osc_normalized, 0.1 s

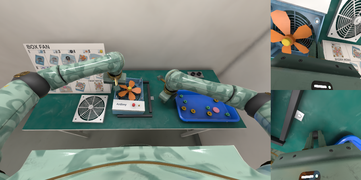R 414 -185 18, 0 0 -100, 70 -72 0, 15. L 471 111 77, 1 15 -99, 2 99 15, 2. Base. Camera 153 -1 563, 53 -1 -85, -2 -100 0

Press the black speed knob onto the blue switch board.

[0.000, 0.000, 0.000, 0.000, 0.000, 0.000, 1.00, 0.000, 0.000, 0.000, 0.000, 0.000, 0.000, 0.99, 0.000, 0.000, 0.000]
